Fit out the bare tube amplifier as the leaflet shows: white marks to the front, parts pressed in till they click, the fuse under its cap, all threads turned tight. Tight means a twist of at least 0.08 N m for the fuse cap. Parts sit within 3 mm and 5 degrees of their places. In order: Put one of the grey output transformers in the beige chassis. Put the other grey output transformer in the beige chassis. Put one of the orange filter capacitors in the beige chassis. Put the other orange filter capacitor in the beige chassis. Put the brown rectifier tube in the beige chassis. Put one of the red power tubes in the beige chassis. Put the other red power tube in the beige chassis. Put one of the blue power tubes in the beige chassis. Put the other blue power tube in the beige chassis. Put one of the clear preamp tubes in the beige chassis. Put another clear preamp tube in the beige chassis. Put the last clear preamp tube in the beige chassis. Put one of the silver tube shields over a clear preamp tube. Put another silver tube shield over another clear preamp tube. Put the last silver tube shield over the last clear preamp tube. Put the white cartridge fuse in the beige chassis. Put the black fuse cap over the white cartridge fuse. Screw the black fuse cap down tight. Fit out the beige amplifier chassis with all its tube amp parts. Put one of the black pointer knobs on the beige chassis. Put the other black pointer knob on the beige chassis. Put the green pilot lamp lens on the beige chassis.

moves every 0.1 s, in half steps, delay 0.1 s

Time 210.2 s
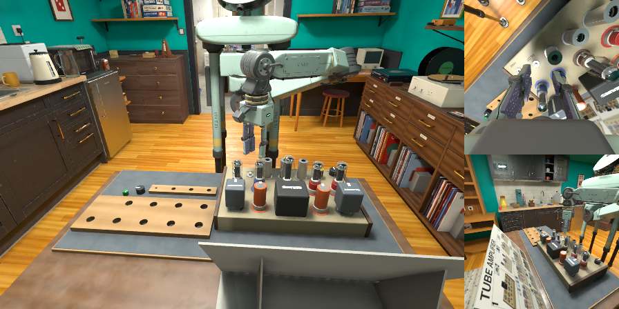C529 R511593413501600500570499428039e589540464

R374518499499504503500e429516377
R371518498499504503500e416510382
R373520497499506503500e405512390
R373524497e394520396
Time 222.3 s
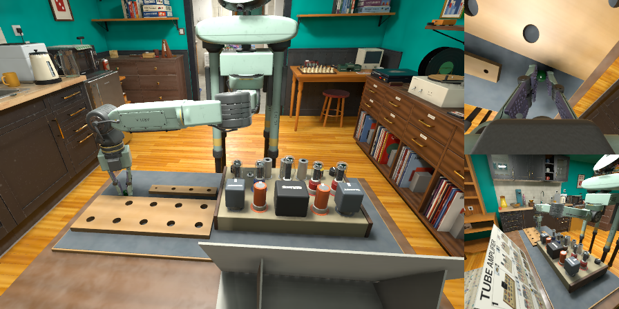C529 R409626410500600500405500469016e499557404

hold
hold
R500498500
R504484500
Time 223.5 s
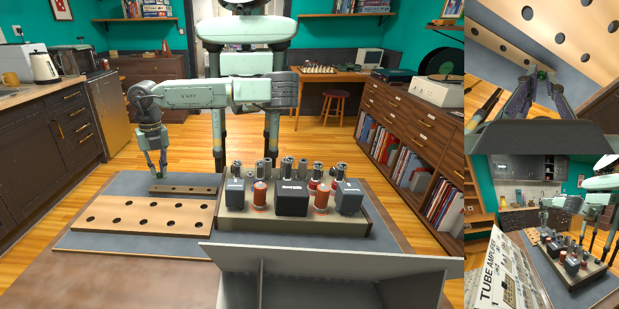C529 R442609411499600499412499452015e529547408

R629474506502472499500e625508549
R632478507501472497500
R629480506501472497500
R631484505502474499500
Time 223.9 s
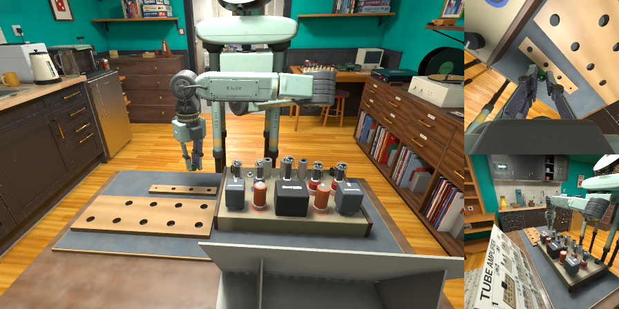C529 R470603413499600499424499435015e557549419

R629490506502476499500e608502600
R626496505502476499500e596502607
R620502507502478496500
R603514506501484497500
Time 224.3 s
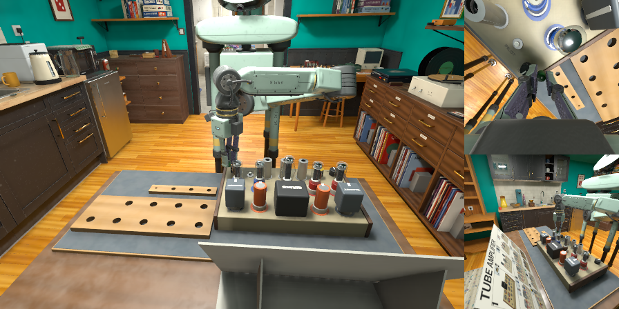C529 R497601414499600500437499422015e580550440

R578524503502490499500
R543528501502494499500
R519526500
R504514500
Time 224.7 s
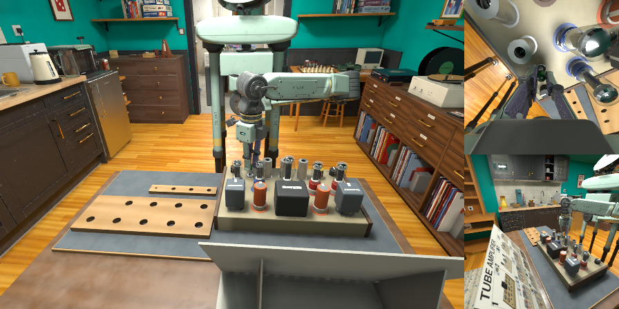C529 R511606415500600500443500418016e591556455

hold
hold
R500504500
R500508500
R500512500
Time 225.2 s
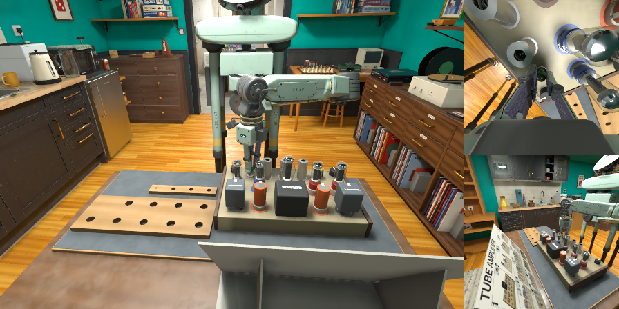C529 R511608415500600500443500418015e591557455

R500512500
hold
hold
hold
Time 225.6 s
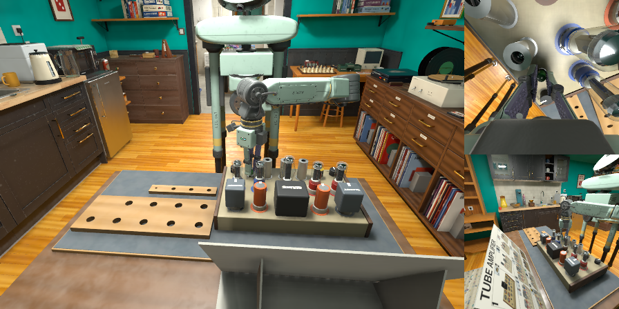C529 R511610415500600500443500418015e592558455

R500508500
R500514500
R500512500
R500510500
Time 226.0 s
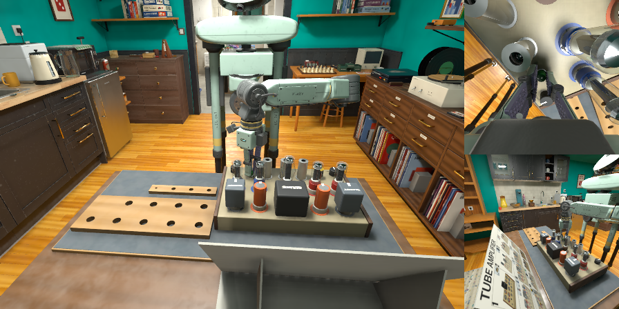C529 R511611415500600500443500418015e592559455

hold
R500512500
hold
R500510500
R500504500
R500498500
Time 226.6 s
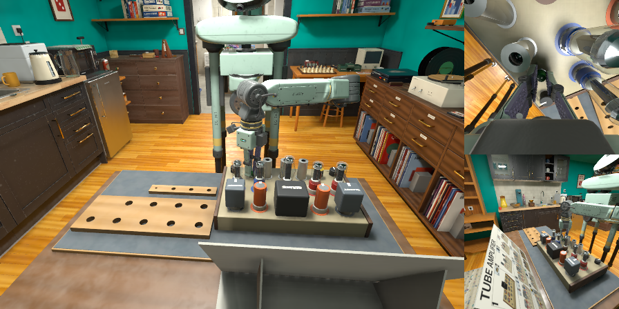C529 R511611415500600500443500418015e592559455

hold
R500496500
hold
hold
R500500500
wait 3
R500500500500500500513
hold
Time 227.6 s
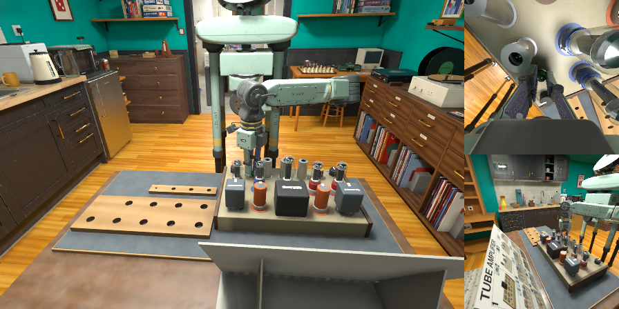C529 R511611415500600500443500418015e592559455

hold
hold
hold
hold
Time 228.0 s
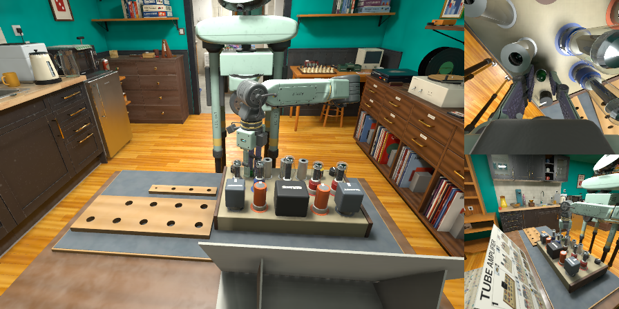C529 R511611415500600500443500418029e592559455

R500492500
R501474502
R504452510500500500506
R512428530
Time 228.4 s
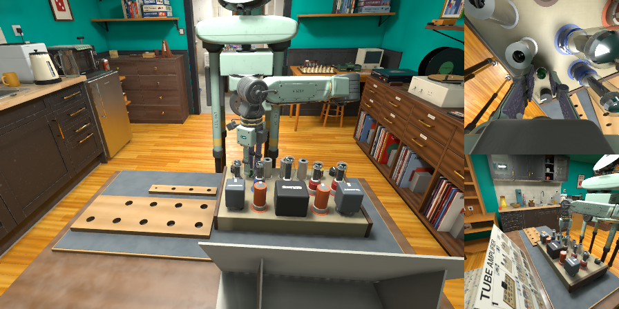C529 R511607415500600500443500418029e592558456

R523416552500500500528
R531420572e516468575
R536428586502500499540e516454604
R536436591e515470606
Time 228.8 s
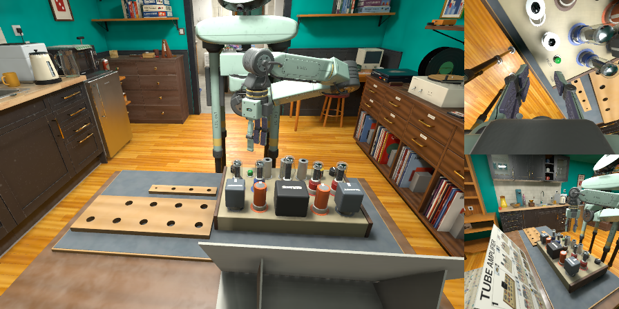C529 R517590428500600499443499418052e594551466

R534446587502500499524e512488599
R531460575e505488598
R526472559e502490582
R516482540e501500547
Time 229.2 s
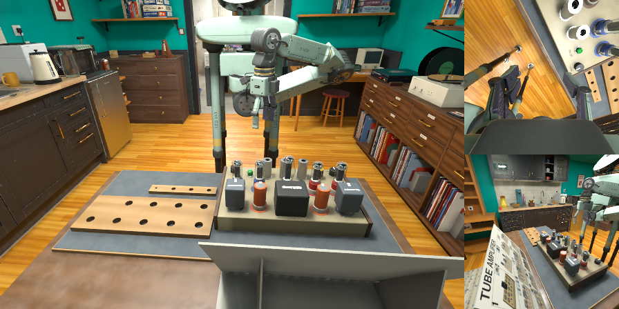C529 R523579445500600499443499418080e596546489

R509490522e501504521
Re500502507
hold
R500500500
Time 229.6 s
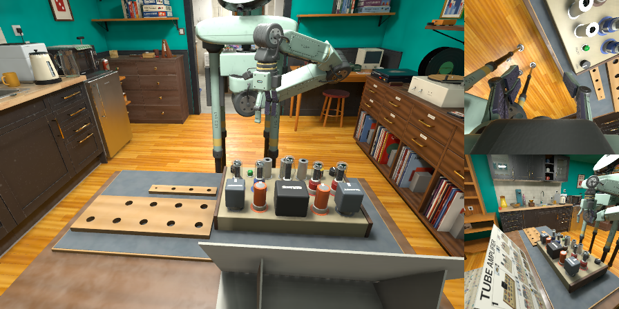C529 R525577449500600499443500418080e596547496

hold
hold
hold
hold
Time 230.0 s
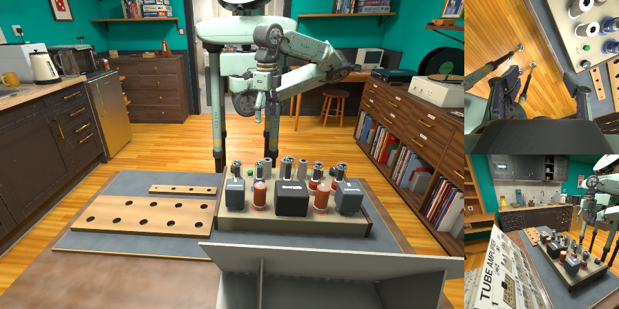C529 R525577449500600500443500418080e596547496

hold
hold
hold
hold
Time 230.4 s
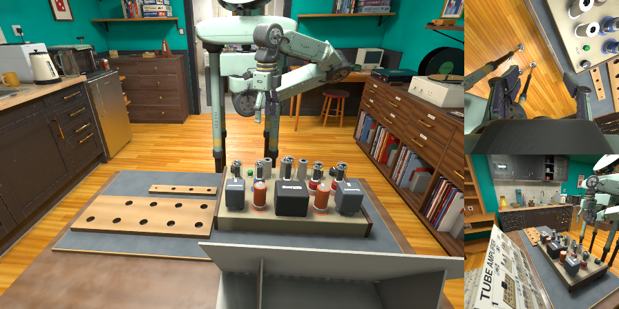C529 R525577449500600500443500418080e596547496

done
